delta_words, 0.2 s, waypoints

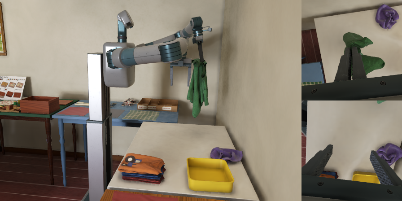R 191 251 1598, 2 99 12, 99 0 -13, 94. L 362 110 1797, 20 98 -2, -12 0 -99, 4. Base. Camera 1472, 0 22 98, 100 -2 0

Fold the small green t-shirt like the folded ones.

R right 18 down 3 near 8 tipaway 9 tipright 1 close 3 L near 1 tipaway 0 close 2 B500500500
